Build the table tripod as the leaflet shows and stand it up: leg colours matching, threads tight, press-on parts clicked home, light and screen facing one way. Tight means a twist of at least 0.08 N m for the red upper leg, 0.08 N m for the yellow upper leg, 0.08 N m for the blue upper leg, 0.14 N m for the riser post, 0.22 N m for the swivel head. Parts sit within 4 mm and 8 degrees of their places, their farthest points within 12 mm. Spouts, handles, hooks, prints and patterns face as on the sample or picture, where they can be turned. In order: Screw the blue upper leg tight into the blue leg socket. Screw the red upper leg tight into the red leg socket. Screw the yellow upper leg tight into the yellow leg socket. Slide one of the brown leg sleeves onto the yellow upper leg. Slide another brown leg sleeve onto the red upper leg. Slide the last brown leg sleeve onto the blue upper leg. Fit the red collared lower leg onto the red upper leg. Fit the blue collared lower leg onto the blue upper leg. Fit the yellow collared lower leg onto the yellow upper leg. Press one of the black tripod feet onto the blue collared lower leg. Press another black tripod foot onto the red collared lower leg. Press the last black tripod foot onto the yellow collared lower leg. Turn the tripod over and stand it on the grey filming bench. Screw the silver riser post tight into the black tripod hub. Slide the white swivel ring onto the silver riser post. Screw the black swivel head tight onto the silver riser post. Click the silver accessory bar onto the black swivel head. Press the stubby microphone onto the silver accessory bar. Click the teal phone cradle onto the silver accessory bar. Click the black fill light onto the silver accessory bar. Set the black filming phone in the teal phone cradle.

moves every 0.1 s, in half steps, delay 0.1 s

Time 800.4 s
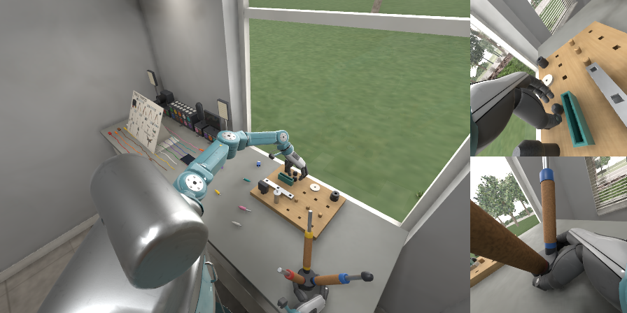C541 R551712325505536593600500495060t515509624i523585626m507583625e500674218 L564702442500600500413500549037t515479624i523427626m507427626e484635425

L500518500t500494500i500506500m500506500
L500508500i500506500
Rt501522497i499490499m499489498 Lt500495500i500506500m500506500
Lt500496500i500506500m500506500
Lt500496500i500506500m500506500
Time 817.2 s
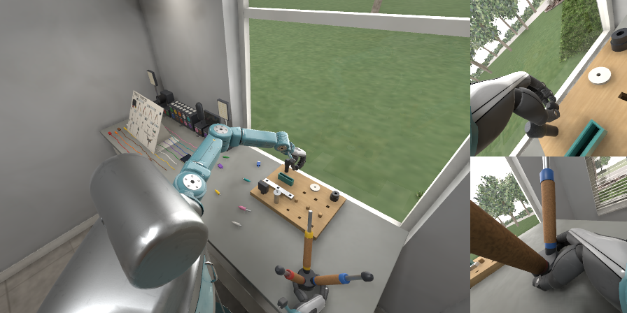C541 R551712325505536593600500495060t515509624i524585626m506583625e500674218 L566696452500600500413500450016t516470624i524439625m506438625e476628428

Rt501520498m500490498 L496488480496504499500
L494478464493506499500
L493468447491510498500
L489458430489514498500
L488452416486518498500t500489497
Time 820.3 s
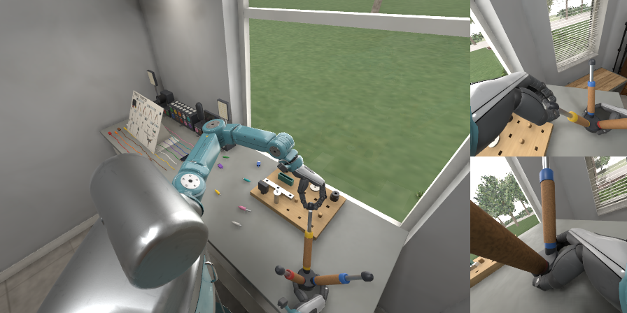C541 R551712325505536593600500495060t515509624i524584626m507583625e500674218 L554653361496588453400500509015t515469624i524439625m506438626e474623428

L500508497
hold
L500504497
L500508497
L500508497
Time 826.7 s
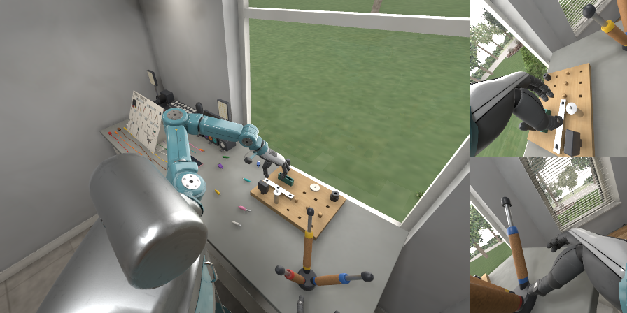C541 R552697299550523584586498449086t515496624i524597626m507597625e491675203 L532669413501600500400501508046t515483624i523423625m506423625e438608426

R531476492570522486500
R538484509573506492500 L500500500
R547496522570494502500
R553504530562486508500e520504547
R552510532548480512500e528492538
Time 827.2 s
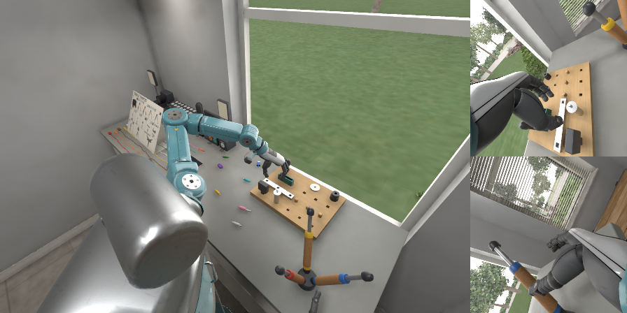C541 R561691299559474576581525446086t515496624i524597626m507597625e485684214 L532670413500600500400500509046t515483624i523423625m506423625e438608426

R545512528535480514500e527488526
R534510519521484515500e521490515
R524510512511488512500
hold
hold
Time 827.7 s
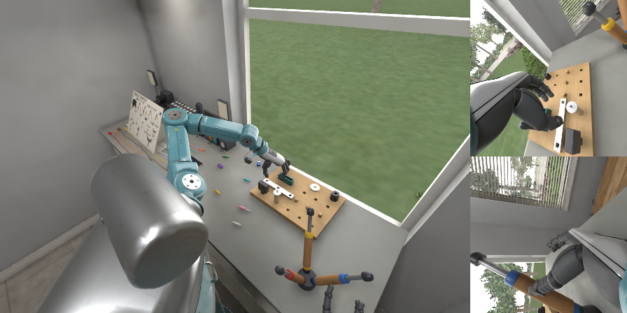C541 R572693305551458575583547470086t515496624i524597626m507597625e491682220 L532670413500600500400500509046t515483624i523423625m506423625e438608426

R500500500
hold
Rt501501500i500501499
Rt520507501i500508497m499505500
Rt547537495i501523491m499517499
Rt556564478i502533483m499537491
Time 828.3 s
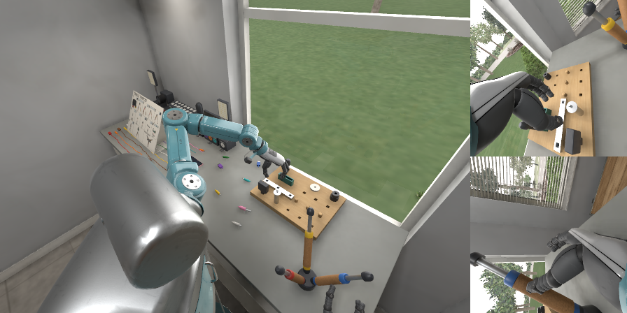C541 R572693305551458575583547470086t527500625i524602624m506600626e492682220 L532670413500600500400500509046t515483624i523423625m506423625e438608426

Rt535582459i502531480m498543483
Rt497576455i502524480m498532482
Rt480548470m499517488
Rt482520489i500506494m500508493
Rt491505499i499492506m500499500
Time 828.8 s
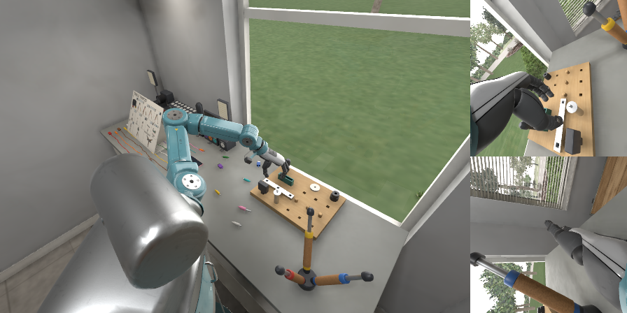C541 R572693305551458575583547470031t562600576i527642598m504650606e492682220 L532670413500600500400500509046t515483624i523423625m506423625e438608426

Rt500499501i498468515m500478512
Rt504496502i497449510m500452514
Rt503496503i498452499m500444503
Rt505495503i499472494m500461496
Rt504498500i499489495
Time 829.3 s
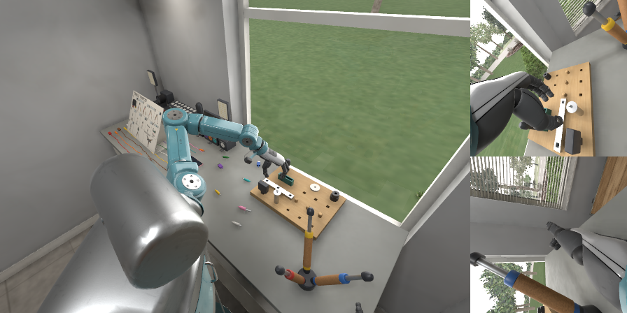C541 R572693305551458575583547470000t561598579i524587608m505596617e492682220 L532670413500600500400500509046t515483624i523423625m506423625e438608426

Rt503498501i500496498m500493496
hold
R499498502
R498492509500498500500
R497486519
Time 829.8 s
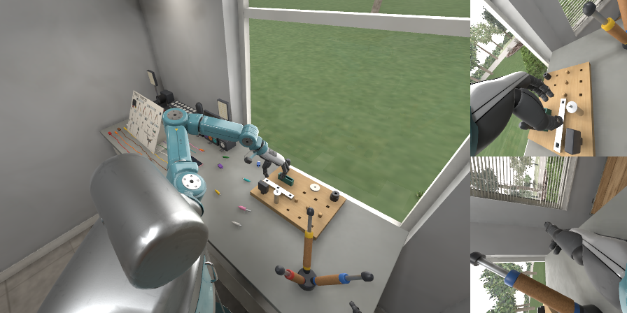C541 R571693305551458575583547470000t565595580i523580605m505584611e492682220 L532670413500600500400500509046t515483624i523423625m506423625e438608426

R495474533
R492464543
R492460549
R492462549i499491495m500490495e514494533
R492464543i499487493m500486492e514492530
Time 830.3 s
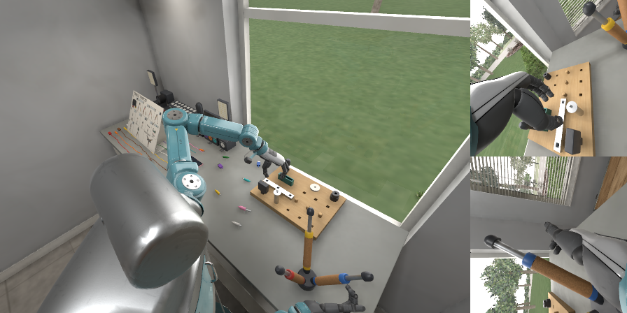C541 R570684316551458575583547471000t565595580i523580605m505584611e493682226 L532670413500600500400500509046t515483624i523423625m506423625e438608426

R493470536i499488492m500486492e509496526
R495478527i500489491m500488491e506498521
R496484520i500501501m500489490e504498517
R497488516501500498500m500491489e504498511
R498492509m500493489
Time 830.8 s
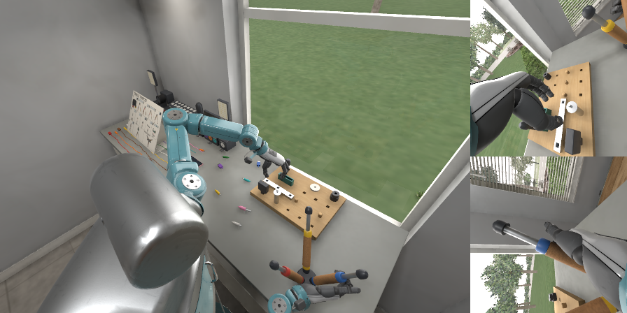C541 R568678324550458575583547471000t565595580i523566597m505562596e495681232 L532670413500600500400500509046t515483624i523423625m506423625e438608426

Rm501494489
Rm501493488
Rt499500500i500497498m500499499
Ri500495496m500499497
Rt499501500i500494495m500499496
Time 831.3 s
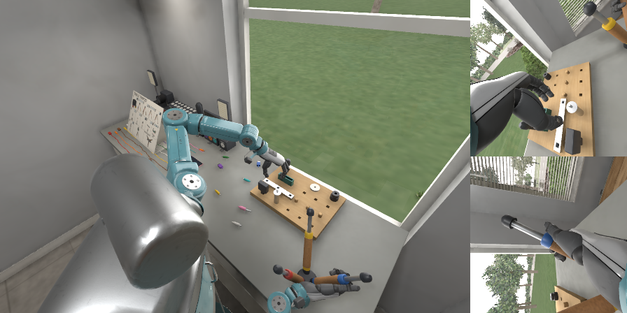C541 R568677324550457575583547471000t565596580i523569599m505553583e496681233 L532670413500600500400500509046t515483624i523423625m506423625e438608426

Ri500493494m500498494
Ri500492492m500498493
Ri500493492m500498493
Ri500495493m500498493
R500500500499500502500t500499500i500495493m500499493
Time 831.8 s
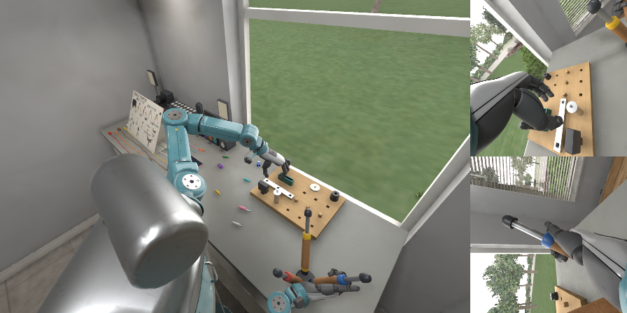C541 R568677324550457575583547471000t565596580i523558589m505551577e496681233 L532670413500600500400500509046t515483624i523423625m506423625e438608426

Ri499496493m500499493
Ri500496493m500499493
Ri500496493m500500493
Ri500496493m500500493
Rm500500493
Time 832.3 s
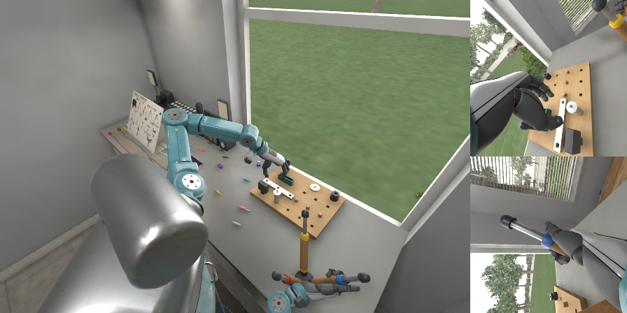C541 R568677324551458575583547471000t564596579i522552585m505546572e496681233 L532670413500600500400500509046t515483624i523423625m506423625e438608426

R502500501i500497494m500500494
Rm500500495
R504500501i500498495m500500494
R506500502501500498500i500498495
R506500502i500498494m500501494
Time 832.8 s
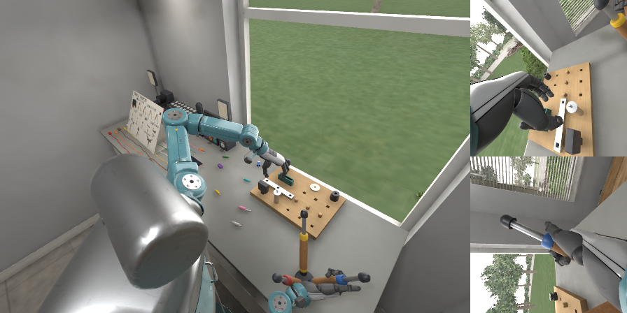C541 R569677325551458575583547471000t565596579i522548583m505543570e496681233 L532670413500600500400500509046t515483624i523423625m506423625e438608426

R507500501i500498494m500501494
R507500501i500498494
R507500501i500498494m500501494
R507500501
R507500501i500498494m500501494
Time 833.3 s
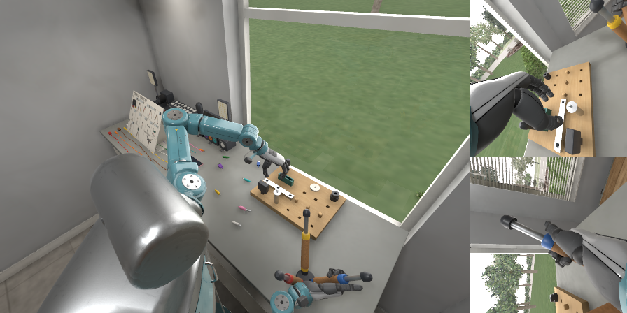C541 R571677325550458575583547471000t565596579i522546581m505541568e496680234 L532670413500600500400500509046t515483624i523423625m506423625e438608426

R506500502
R506500502i500498494m500502494
R506500502i500499494m500502494
R506500502i500499494m500502494
R504498501i500499494m500502494
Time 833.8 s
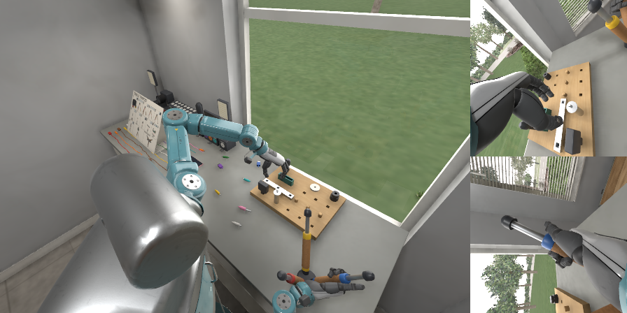C541 R572678325551458575583547471000t565596579i522543579m505539565e497680235 L532670413500600500400500509046t515483624i523423625m506423625e438608426

R503496500m500502494
R502494501i500499494
R502486501m500502497
R500478500i501500494m500502496
R500480500i501500493m500502495
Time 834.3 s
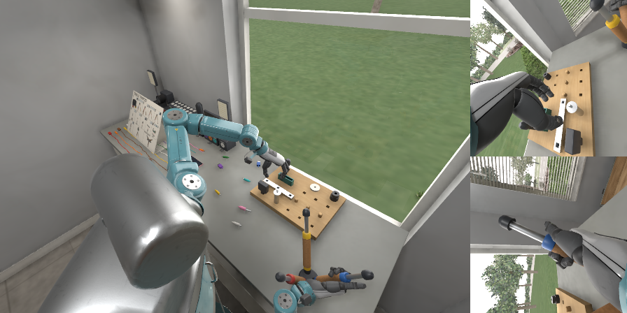C541 R573676326550458575583547471000t565595579i521540576m505538563e497679235 L532670413500600500400500509046t515483624i523423625m506423625e438608426

R500484500t499500501i501500493
Ri500499491m500503492
hold
Ri500500491m500503492
Ri501500491
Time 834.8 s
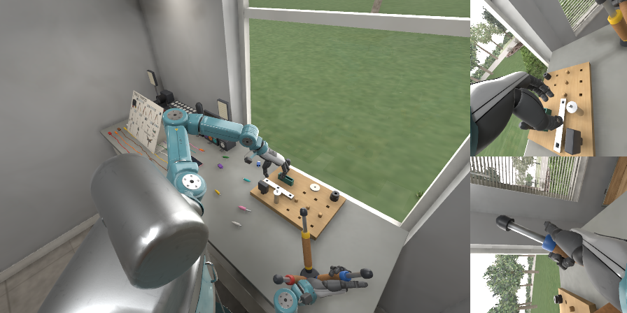C541 R573673325550457575584546471000t566595579i521538573m505537561e498679235 L532670413500600500400500509046t515483624i523423625m506423625e438608426

hold
Ri501500491
hold
R499494502499500502500i500500491
R497490503495500496500
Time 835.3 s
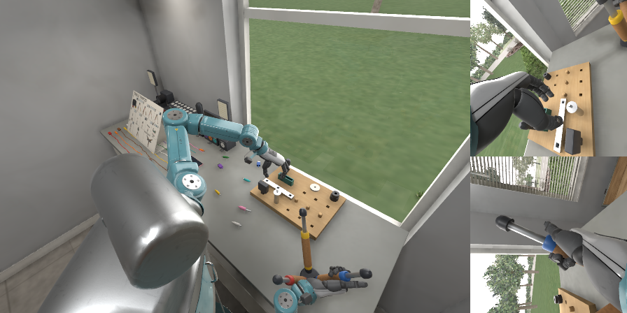C541 R573673325550457575584546471000t566595579i522536570m505536559e498679235 L532670413500600500400500509046t515483624i523423625m506423625e438608426

R496484505491500489500i500501491
R495480506486498485500i501501491
R493474508483498480500e518482492
R492470509478498473500
R490470512474498469500
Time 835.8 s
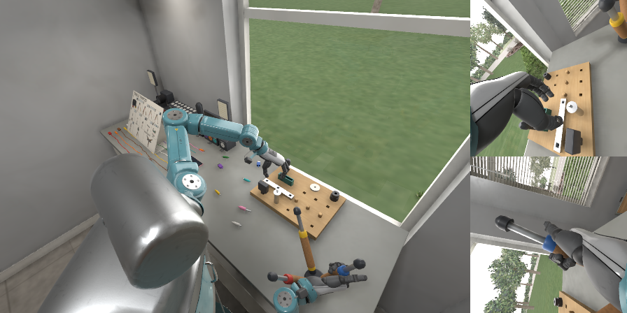C541 R571669327544458579589532467000t566595579i522535569m505536558e500677234 L532670413500600500400500509046t515483624i523423625m506423625e438608426

R487472512469498465500
R485476514467498461500
R484480515469498460500
R484486515469498460500e517478496
R484492515467498461500e520476496
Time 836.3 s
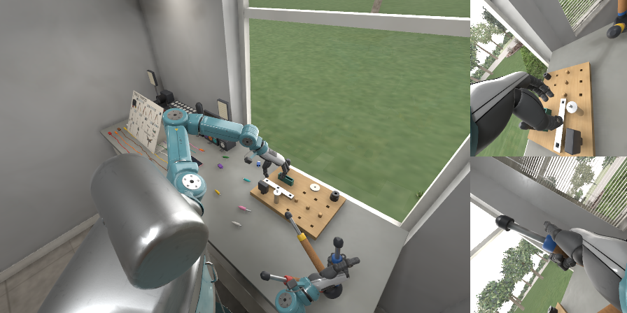C541 R566662332529470591593486466000t566595579i522535569m505536558e504672233 L532670413500600500400500509046t515483624i523423625m506423625e438608426

R484494515467500461500e518478497
R483496517469500460500i500501492e517480499
R482496518469500460500e516478500
R483496517469500460500e515476497
R483496517469498460500e517474496
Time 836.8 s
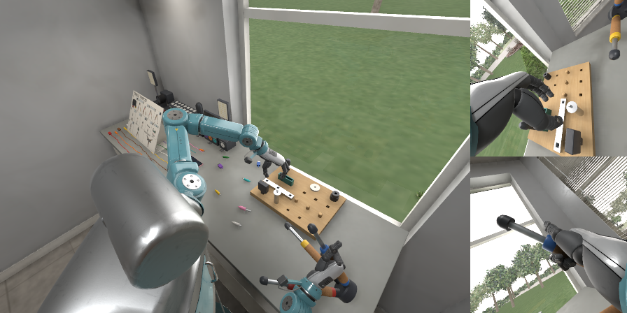C541 R561662336522488597579444476000t566595579i522535569m505536558e508667232 L532670413500600500400500509046t515483624i523423625m506423625e438608426

R483496517467498458500e517474496
R483494517467500458500e518472494
R481494516467500458500e518470494
R481494516467498458500e518468494
R483494517470498458500e517466496
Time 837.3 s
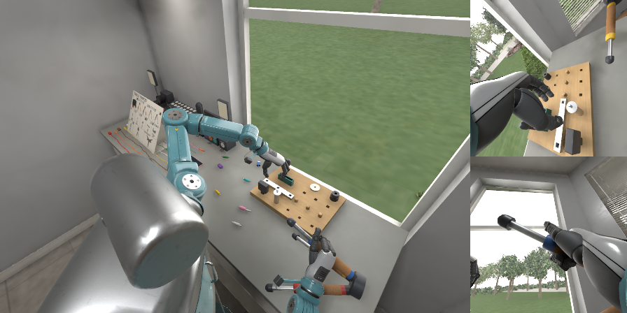C541 R556662341521508598551414496000t566595579i522535569m505535557e513660232 L532670413500600500400500509046t515483624i523423625m506423625e438608426

R483496517468498457500
R481498516468496457500
R483502514468496457500
R483504514470494455500
R481510516471494457500
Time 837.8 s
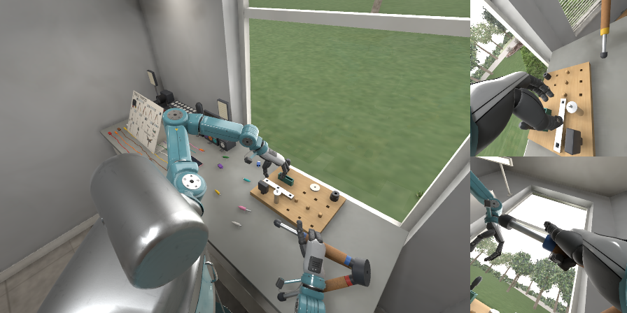C541 R552663345525525594513403522000t566595579i522535569m505535557e516652231 L532670413500600500400500509046t515483624i523423625m506423625e438608426

R481516516473494455500e514462512 L500500500
R481522516473492455500
R483528517474490454500
R481538516474490454500
R481542516477488454500e501492520
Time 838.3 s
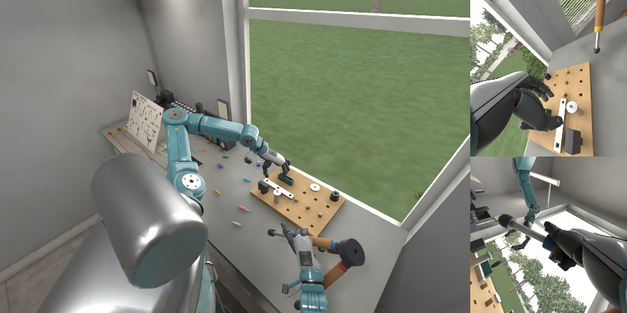C541 R547670349531533589472414542000t566595579i522535569m505535557e519644235 L532670413500600500400500509046t515483624i523423625m506423625e438608426

R481544516480488456500e498506517
R483544514481490460500e497512516
R487538510482492466500e497512510
R488532508485492471500e495510512
R491526508490492478500e497506513
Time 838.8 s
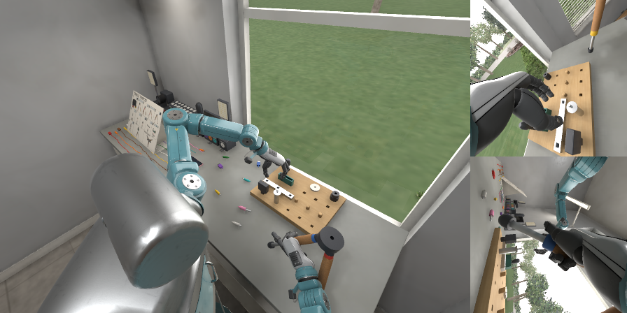C541 R543681353535535587440437550000t566595579i522535569m505535557e518647240 L532670413500600500400500509046t515483624i523423625m506423625e438608426

R493518505493494486500e498504509
R497510500494498492500
hold
R500498500
hold
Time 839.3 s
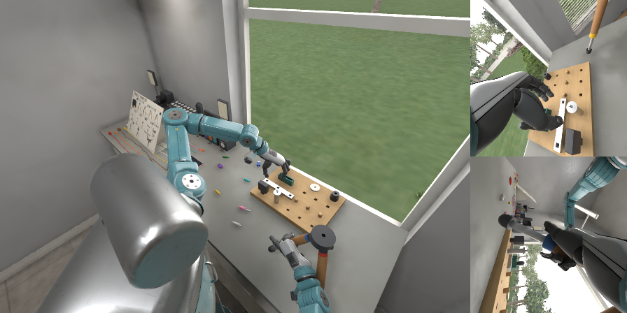C541 R542685354536534587433445550000t566595579i522535569m505535557e517649242 L532670413500600500400500509046t515483624i523423625m506423625e438608426

R500498500497500497500
hold
R500500500495500496500
R500506500
R498512499494500495500
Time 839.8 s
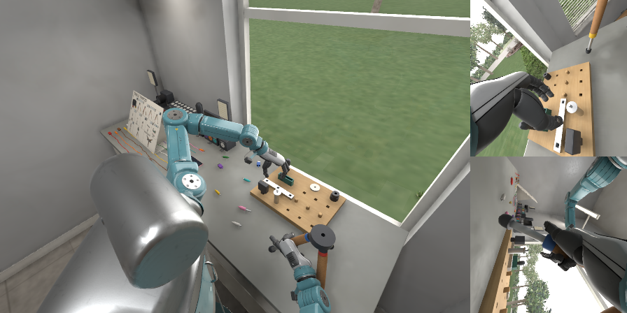C541 R542685354536535586432446550000t566595579i522535569m505535557e517649242 L532670413500600500400500509046t515483624i523423625m506423625e438608426

R498520499492500491500e496516499
R498524499491500489500e494522498
R498526499491500492500e496516502
R500520497495500496500i500501494m500504496e496510502
R501512496i500507512m500504516
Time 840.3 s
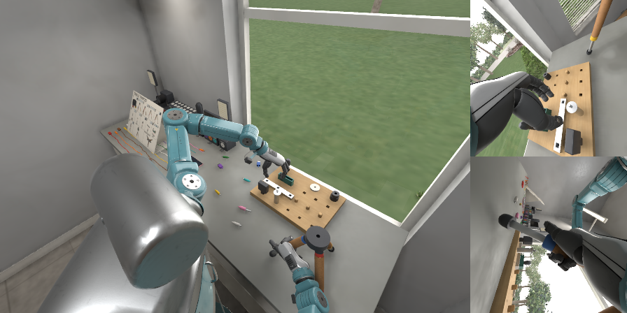C541 R542691353538537585429452552000t566595579i522535569m505535557e516653242 L532670413500600500400500509046t515483624i523423625m506423625e438608426

R502506494498500499500i501528530m500520540
R502504494i501540532m500544550
R504504493i502541521m500544536e498508490
R505504491i501522508m500531515
R503502490i500509502m499514503
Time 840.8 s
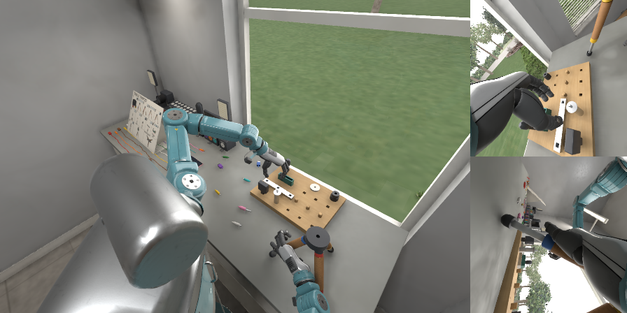C541 R542693352539537585429453553000t564596580i523576604m505576610e515655241 L532670413500600500400500509046t515483624i523423625m506423625e438608426

R502500491
R502502494e495508493
R504502493e495512493
R504502493e495510493
R501502493
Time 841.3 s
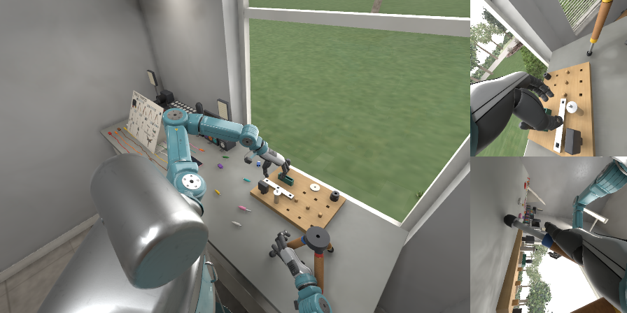C541 R543693349539537585429453553000t564596580i523580605m504584611e515656239 L532670413500600500400500509046t515483624i523423625m506423625e438608426

R501500496
hold
hold
hold
R500500500
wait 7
R498500499
R496496499
R491494498
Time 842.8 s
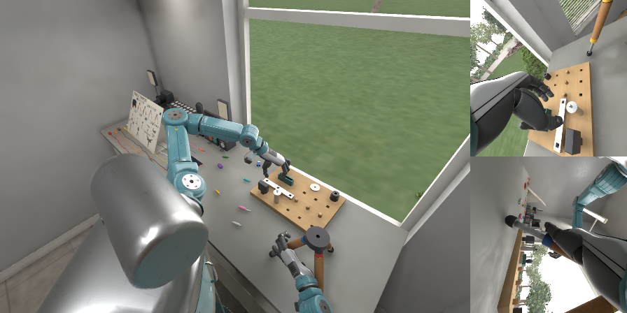C541 R543693349539537585429453553000t564595580i523580605m504584611e514657238 L532670413500600500400500509046t515483624i523423625m506423625e438608426

R488490495
R482486493
R475480492
R471476488
R463472484
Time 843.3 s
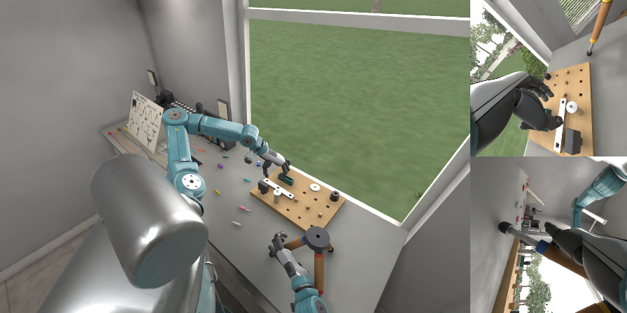C541 R540691347539537585429453553000t564595580i523580605m504584611e515656233 L532670413500600500400500509046t515483624i523423625m506423625e438608426

R462472483
R471478488
R482486493
R493494496
hold
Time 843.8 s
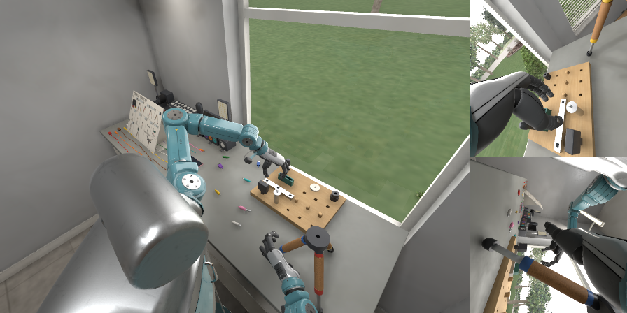C541 R531684344539537585429453553000t564595580i523580605m504584611e514655225 L532670413500600500400500509046t515483624i523423625m506423625e438608426

R500500500
hold
R500498497500500503500
R502496489502498510500
R504494474506496521500
R506492460511496533500
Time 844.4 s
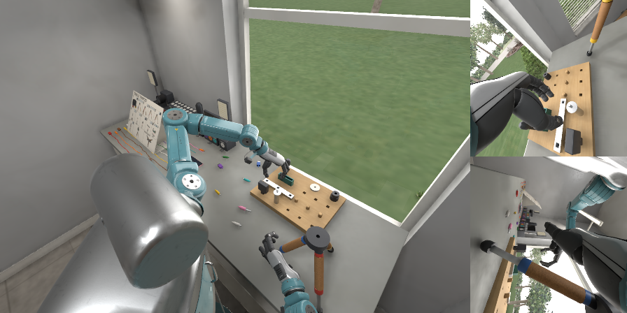C541 R531683343537537585430450552000t564595580i523580605m504584611e514655224 L532670413500600500400500509046t515483624i523423625m506423625e438608426

R507490446513496546500
R508488430517496560500
R507490421521498571500
R506496423523500575500
R505502427521504576500
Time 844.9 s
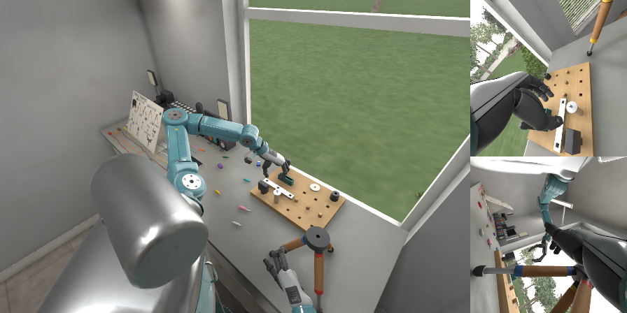C541 R532681327516538591461418541000t564595580i523580605m504584611e511657212 L532670413500600500400500509046t515483624i523423625m506423625e438608426

R501508435521508576500
R497512442523512578500
R496514452524516576500e448538463
R496516462523518575500
R495516472521518576500
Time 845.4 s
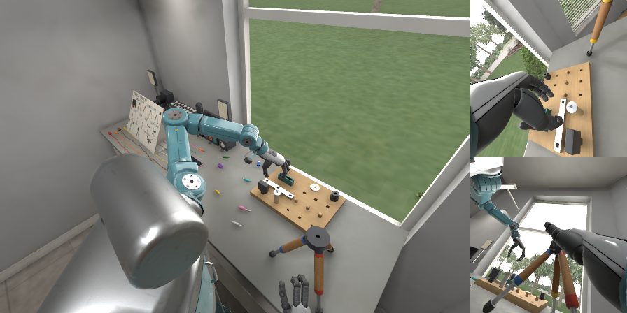C541 R531682310501523597531407521000t564595580i523580605m504584611e498666200 L532670413500600500400500509046t515483624i523423625m506423625e438608426

R494512479520520575500
R495502490520522575500e431546485
R499494502517520570500e429548497
R503486508511516557500
R505478510509514548500
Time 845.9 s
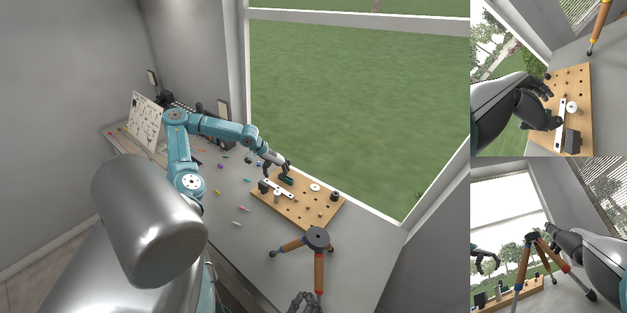C541 R531683306509508599585448496000t564595580i523580605m504584611e481678195 L532670413500600500400500509046t515483624i523423625m506423625e438608426

R504474511507512543500e493508508
R505470515506510545500e538482501
R508470518503508545500
R505476515500506537500
R504482511499504526500
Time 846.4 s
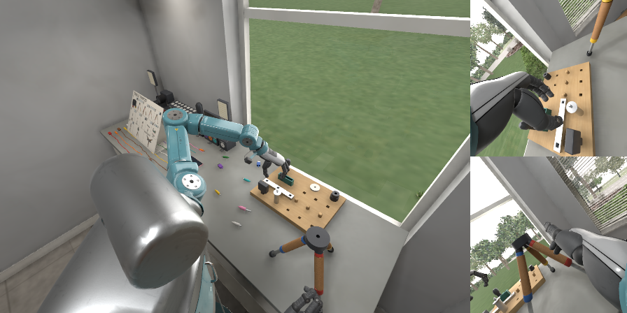C541 R533675309516506598598489485000t564595580i523580605m504584611e482679197 L532670413500600500400500509046t515483624i523423625m506423625e438608426

R503490505
hold
hold
hold
Rt507491506i500503506m500501501
Rt512464524i500510516m501506506
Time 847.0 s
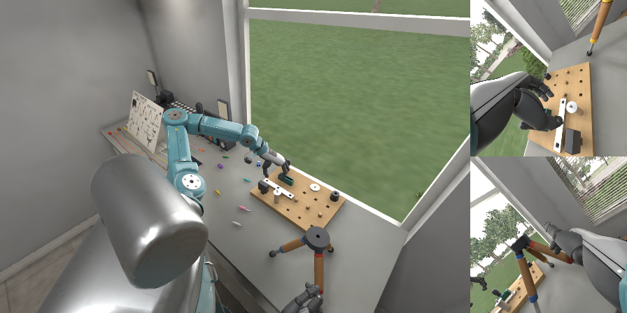C541 R533673311517509598599500483000t564595580i523580605m504584611e487676198 L532670413500600500400500509046t515483624i523423625m506423625e438608426

Rt496433539i501519518m501513511
Rt458412538i501520511m502515511
Rt443427521m501514507
Rt458455504m501509503
Rt481479497i500501500
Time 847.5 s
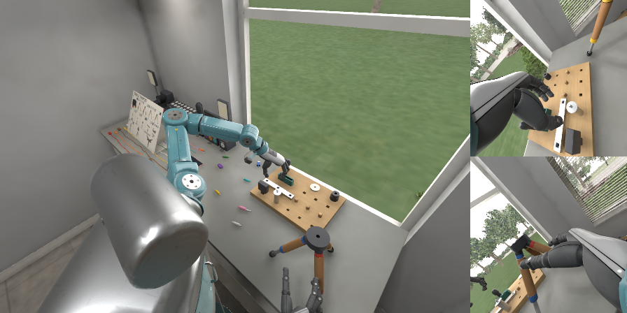C541 R533673311517509598599500483080t539508626i524605624m506602624e486676198 L532670413500600500400500509046t515483624i523423625m506423625e438608426

Rt490492498
Rt494497499
R500498500 L500498500
R500488500e497488500 L500488500e501476498
R500472500e494472500 L499472502e503446497
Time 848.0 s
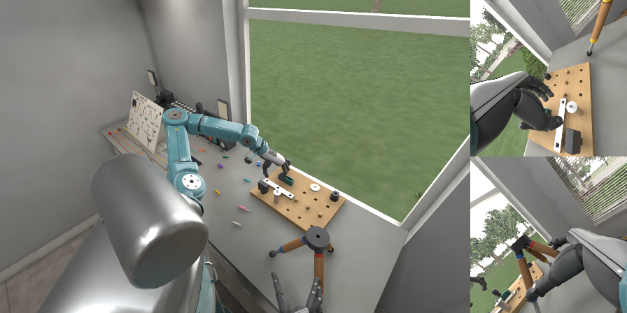C541 R533673311517509598599500483096t516488623i524606624m506606625e487676198 L532669413500600500400500509046t515483624i523423625m506423625e438608426

R497456500e494458500 L497458500e503430497
R497450500e497450500 L498450499e503432497
R500452500e497450500 L500452500e501438498
R503458500e494454500 L500458500e503444500
R501462498e494456500 L501462498e504448501
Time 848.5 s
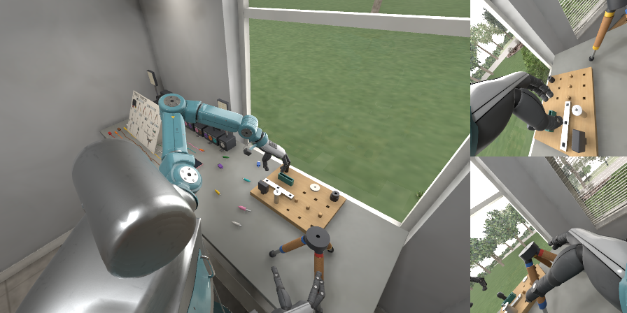C541 R533662311517509598599500483096t516487623i524606624m507606625e486665199 L531658413500600500400500509046t515483624i523423625m506423625e438592425

R500470500e492460501 L503470500e507452501
Re489472504 L503486500e509462502
R502498501
hold
hold
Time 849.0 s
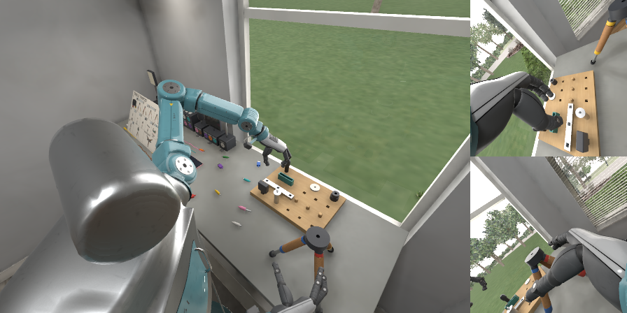C541 R533656311517509598599500483096t516487623i524606624m507606625e483657199 L532652413500600500400500509046t515483624i523423625m506423625e440581426

hold
hold
B505495505
B516487514
B528479523
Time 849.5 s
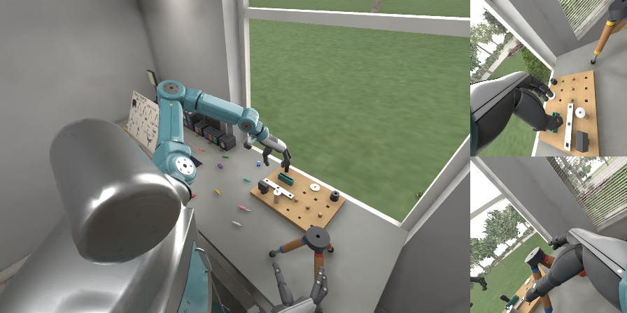C541 R533655311516509598599500483096t516487623i524606624m507606625e485657198 L532652413500600500400500508046t515483624i523423625m506423625e440581425

B532475527
B528477524
B518486515
hold
hold
